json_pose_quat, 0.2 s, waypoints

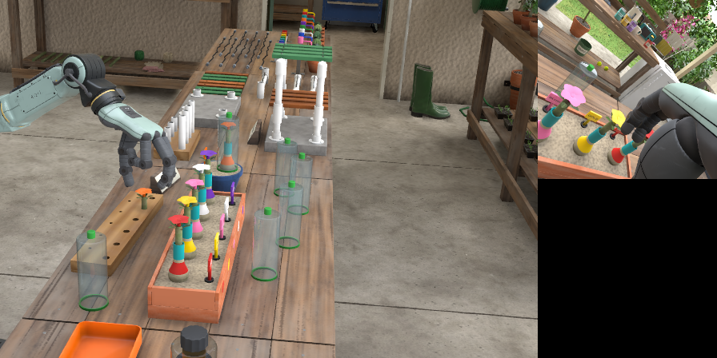R 685 -120 222, 16 -18 -97, 97 -18 19, 68, tips 19 13 149, 31 100 150, 9 100 150, -13 48 80. Base. Camera 1270 -1466 817, -22 90 -37, 97 25 5
{"arm": {"position": [0.685, -0.120, 0.222], "rotation": [0.121, 0.768, 0.629, 0.002], "gripper": 0.068, "thumb": [0.019, 0.013, 0.149], "index": [0.031, 0.100, 0.150], "middle": [0.009, 0.100, 0.150], "ring": [-0.013, 0.048, 0.080]}, "base": [0.000, 0.000, 0.000]}

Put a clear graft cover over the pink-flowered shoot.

{"arm": {"position": [0.668, -0.171, 0.217], "rotation": [0.117, 0.792, 0.599, 0.022], "gripper": 0.069, "thumb": [0.019, 0.012, 0.149], "index": [0.031, 0.101, 0.150], "middle": [0.009, 0.101, 0.150]}}
